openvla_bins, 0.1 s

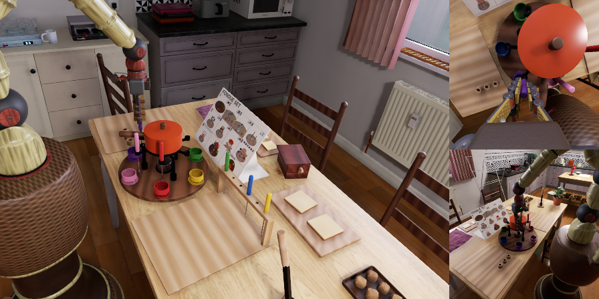R -336 -125 1350, -8 82 57, 17 57 -80, 12. Base. Camera 927, 7 -82 -57

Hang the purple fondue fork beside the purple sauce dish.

127 132 131 128 128 128 0 128 128 128
